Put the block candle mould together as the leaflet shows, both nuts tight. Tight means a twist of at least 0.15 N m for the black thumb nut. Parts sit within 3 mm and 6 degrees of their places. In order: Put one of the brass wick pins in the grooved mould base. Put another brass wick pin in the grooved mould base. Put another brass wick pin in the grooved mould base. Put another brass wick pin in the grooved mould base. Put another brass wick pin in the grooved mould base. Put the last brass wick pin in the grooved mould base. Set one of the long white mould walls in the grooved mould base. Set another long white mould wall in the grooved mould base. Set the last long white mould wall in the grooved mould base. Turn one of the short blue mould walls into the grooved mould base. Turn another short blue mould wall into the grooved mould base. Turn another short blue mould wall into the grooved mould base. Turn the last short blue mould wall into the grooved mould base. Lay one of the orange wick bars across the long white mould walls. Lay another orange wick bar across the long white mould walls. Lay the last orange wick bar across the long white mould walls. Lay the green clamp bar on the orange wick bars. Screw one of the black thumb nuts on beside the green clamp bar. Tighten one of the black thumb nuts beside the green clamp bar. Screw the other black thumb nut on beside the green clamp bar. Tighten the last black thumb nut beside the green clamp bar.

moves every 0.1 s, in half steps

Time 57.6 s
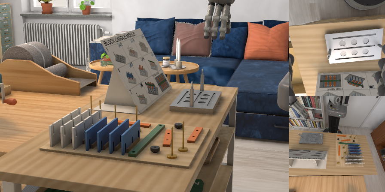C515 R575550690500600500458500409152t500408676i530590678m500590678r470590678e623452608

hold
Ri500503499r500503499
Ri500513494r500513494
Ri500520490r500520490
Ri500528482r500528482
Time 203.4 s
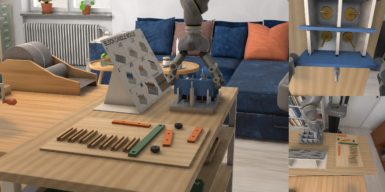C515 R546593656502600500596498472139t500418677i530601674m500580679r470595677e583462589

R502512501
hold
hold
hold
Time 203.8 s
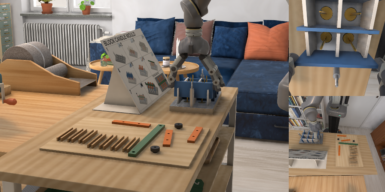C515 R546594656501600500596499472139t500418677i530601674m500580679r470595677e583462590

R501512498
R500524500
R500526500
R500520500
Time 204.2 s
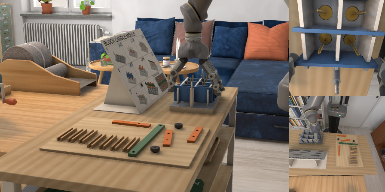C515 R546598656502600500596498472139t500418677i530601674m500580679r470595677e580464590

R500514500
R500508500
hold
hold
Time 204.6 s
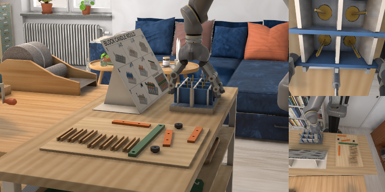C515 R546600656501600500596499472140t500417677i530601674m500581679r470595677e579465591

Rt500512503m500478504
Rt500499500m500500501
Rt500499500m500501500
Rt500498500m500502500
Rt500497501m500502501
Rt500494500i500507496m500505500r500509496
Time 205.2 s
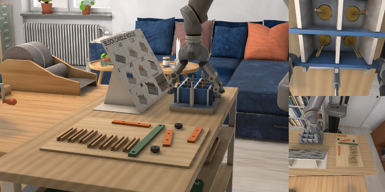C515 R546600656502600500596499472147t500414677i530601674m500584679r470595677e579465591

Rt500494500i500513491m500505500r500517491
Rt500496499i500517488m500504499r500518489
R500490500i500516488r500514491
R500472500i500511491r500512491
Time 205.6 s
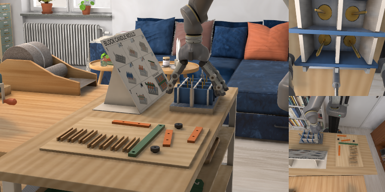C515 R546600656502600500596499472152t500409676i530617663m500589679r470613667e580464591

R500452500t500499499i500507494r500511491
R500432500t500499500
R500432500m500501500
R502448501
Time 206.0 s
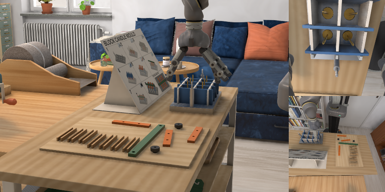C515 R546588656501600500596499472152t500407676i530624658m500590678r470619662e587459588

R499470502
R499488502
R500498500
hold
hold
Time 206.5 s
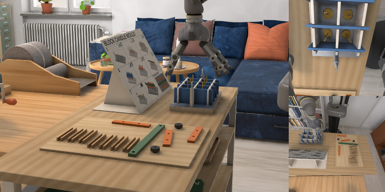C515 R546582656501600500596499472152t500407676i530624657m500591678r470619662e589458587

R498506476t500508500m500491500r500505495
R496510447t500512500m500488500
R495514421500502500500m500490499
R496520403t500509499m500491499
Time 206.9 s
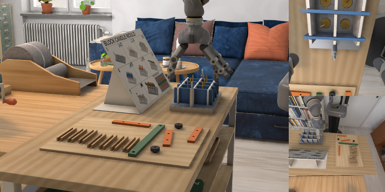C515 R545585645501600500596499471138t500418677i530624657m500579679r470619662e593456583

R494522393t500507499m500490499
R493522392500500500500t500507500m500489500
R493522392499502502500t500507500m500488500
R493522395t500507500m500488500e526490478
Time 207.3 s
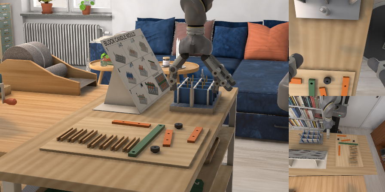C515 R544590621501600500596499470118t500426676i530624657m500567678r470619662e599454575

R494520393t500507500m500488500e521494480
R493520395t500507499m500488500
R493522392t500508499m500488500
R493526395t500509499m500488496
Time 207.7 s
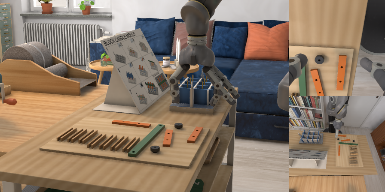C515 R542595598501600500595499470095t500434676i530624657m500552678r470619662e603453569

R493538404499502502500t500509500m500488491e484514452
R497552417t500510500m500487484e470524436
R498556451t500510500m500488486e461530443
R498548483t500510500m500489491e461526468
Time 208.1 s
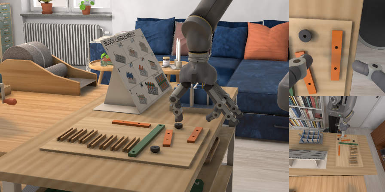C515 R541604581500600501595500469071t500443676i530624657m500537666r470619662e597458556

R498526499t500511494m500490497
Rt500512489m500494499
Rt500512485m500494500
Rt500513487m500495500
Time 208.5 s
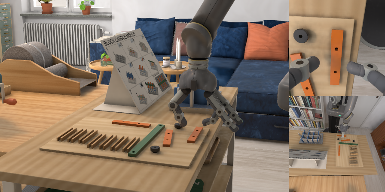C515 R541608580500600500595500469044t500459666i530624657m500526660r470619662e594459555

Rt500510492m500495500
Rt500508496
Rt500505499
Rt500505500
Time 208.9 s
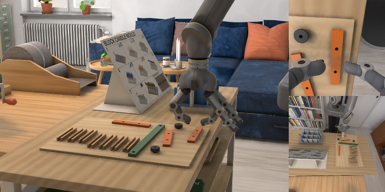C515 R541608580500600500595500469028t500470657i530624657m500522660r470619662e594459555

hold
Rt500504499i500499501m500495498r500504496
R500502500t500504500i500501499m500500499r500506495
R500510500t500503499i500499501m500496498r500505496
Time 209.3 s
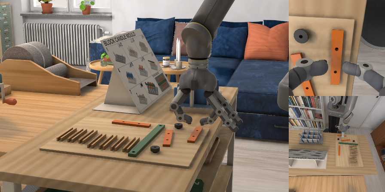C515 R541609580500600500595500469022t500474657i530624658m500519659r470619662e594459555

R499522502t500502501i500501499m500503501r500503497
R501528503m500502501r500503497
R500528500
R501522498t500501500
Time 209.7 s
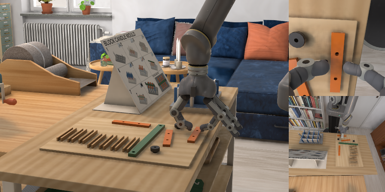C515 R541614580500600500595500469022t500476658i530624657m500521660r470624658e589462554

R500512500
R500506500
hold
hold
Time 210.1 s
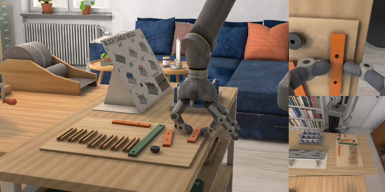C515 R541616580500600500595500469022t500476658i530625657m500521660r470624657e587463554

Rt500503500m500498500
Rt500505500m500495500
Rt500505500
Rt500504500m500495500
Rt500500499i500499501m500498499
R502500501t500502498i500495504m500495497r500496504
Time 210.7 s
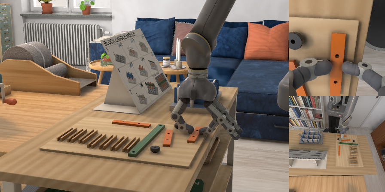C515 R541616580500600500595500469015t500479659i530625657m500518661r470624657e587463554

Ri500493506r500493506
R500498500t500503498i500493506m500495498
R500494500i500493505r500495504
R500478500t500504498i500492506m500494498r500493505
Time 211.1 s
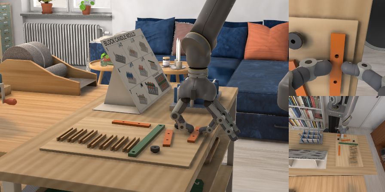C515 R541615580500600500595500469015t500479658i530617663m500517660r470618663e588463555

R500462500i500492505m500493497r500492506
R501438510500496500500t500505498i500492505m500492497r500492506
R501416522500490500500i500492505m500492496r500492505
R506412542500482500500t500506497i500492505m500491496r500493504
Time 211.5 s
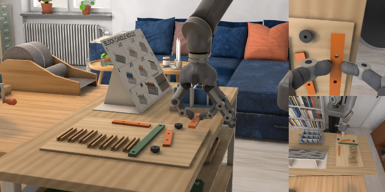C515 R541602582499600500596500473014t500479658i530607669m500517660r470609669e599456558

R509422565501474498500i500492504r500495503
R508438583501468498500i500491504r500494503
R507456589501464498500i500493504r500494503
R510470591501462498500
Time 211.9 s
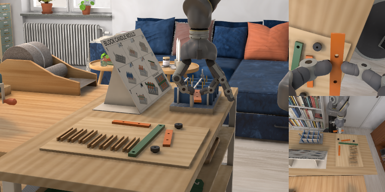C515 R543588599500600500600500496014t500479658i530597675m500517660r470601673e609451570

R510480591501462498500i500497502r500495502
R510486591500464500500r500495502
R508492590500464500500
R508494590503462499500
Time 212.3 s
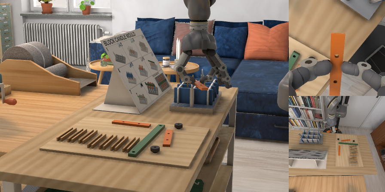C515 R545584619500600499597500525014t500479658i530595676m500517660r470596676e607451576

R510496591503462499500
R511494589500464500500
R508494590500464500500
R509494588502462501500
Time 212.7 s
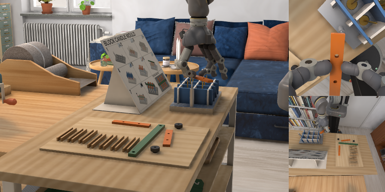C515 R547583639501600499586500552014t500479658i530595676m500517660r470595676e600453582

R511494589502462501500
R511494589500462500500
R510494591500464500500
R509496588502464501500
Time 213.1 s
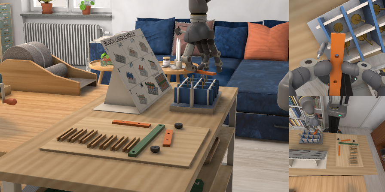C515 R549582656501600499570500572014t500479658i530595676m500517660r470595676e593456591

R509494588502462501500
R510494591502462501500
R510498591502464501500
R510512584500466500500
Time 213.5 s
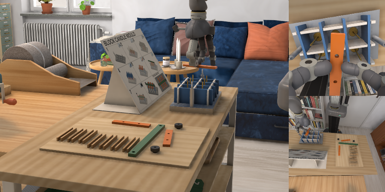C515 R552581679500600500543500590014t500479658i530595676m500517660r470595676e589461603

R508526574500468500500
R505540551502478501500
R503544523502490501500
R502530504
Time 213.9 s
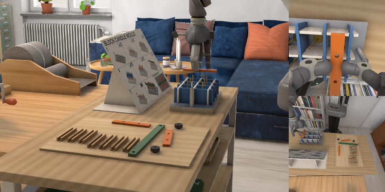C515 R553589691501600499527500596014t500479658i530595676m500517660r470595676e584467613

hold
hold
hold
R497504501501500498500
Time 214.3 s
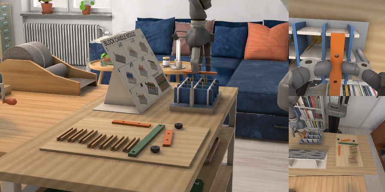C515 R553590691500600500527500596014t500479658i530595676m500517660r470595676e584468613

R499506502
R500508500
R501512498
R500516500
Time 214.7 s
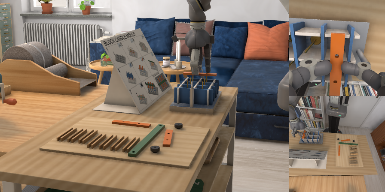C515 R553592691501600500527499596014t500479658i530595676m500517660r470595676e582469614

R499520502
R500518500
R501516498
R500510500
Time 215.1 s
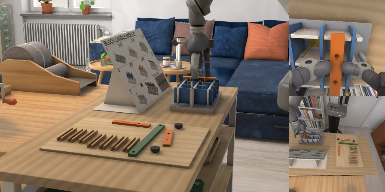C515 R553596691501600500527500596014t500479658i530595676m500517660r470595676e581470615

R500506500
hold
hold
hold
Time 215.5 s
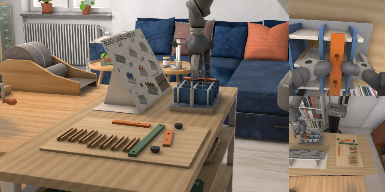C515 R553597691501600500527499596014t500479658i530595676m500517660r470595676e581470615

Rt500505498m500493497
Rt500502499m500498499
Rt500499500m500501500
Rt500497500m500502500
Rt500496500m500504500
Ri500505497m500504500r500505497
Ri500517491r500515492
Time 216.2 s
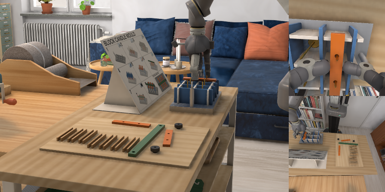C515 R553597691501600500527499596021t500476658i530597675m500521660r470597675e581470615

Ri500523486r500517491
R500498500i500519488r500521487
R500478500t500501500i500514490r500515489
R498456496i500509493r500511491
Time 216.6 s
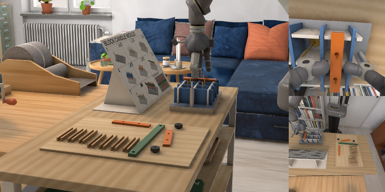C515 R553595691501600500527499596022t500476658i530619662m500521660r470618662e582470614

R488440481t500501500
R472440464500502500500i500503497
R458460441501502498500
R445484423501502498500r500501499
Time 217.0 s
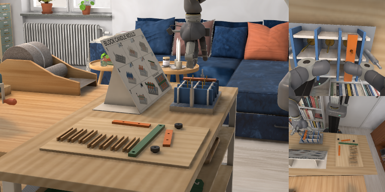C515 R546583681501600501528498596022t500477658i530622660m500522660r470624658e585464606

R439504417i500504497
R439514417500502500500
R441518418i500503497
R440518415500502500500
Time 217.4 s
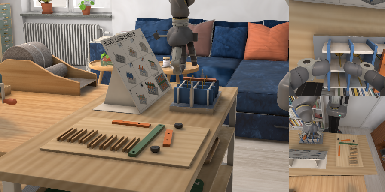C515 R532586662501600502530498595022t500477658i530625657m500522660r470624657e583463597

R440518415503504499500
R441516418
R441516418
R441518418500502500500
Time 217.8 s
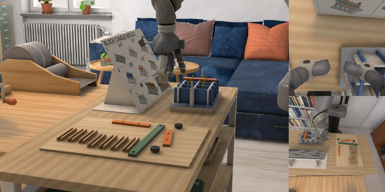C515 R519590643502600503532496595022t500477658i530625657m500522660r470624657e579464588

R440518415e475516456
R440516415502502501500
R441518418
R440518420500502500500
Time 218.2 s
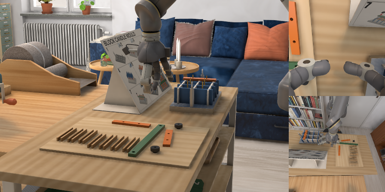C515 R506594625502600504533495594022t500477658i530625657m500522660r470624657e573468578

R441518418500502500500
R441522418501502503500
R448534426501502503500
R457550438500502500500
